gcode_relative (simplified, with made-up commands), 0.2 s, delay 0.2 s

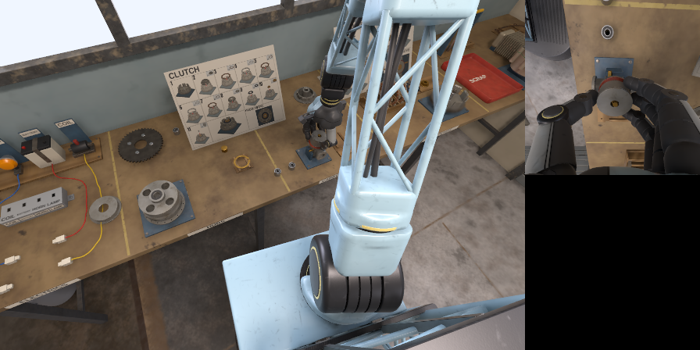R 537 -182 114, 2 -2 -100, 99 12 1, 52, tips 0 -35 176, 30 26 177, 0 40 178, -30 27 177. Camera 6 183 835, 51 -15 -85, -28 -96 0

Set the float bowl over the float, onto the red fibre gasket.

G91 G1 X0.1 Y0.2 Z-2.4 A0.0 B0.0 C0.0 S36.9
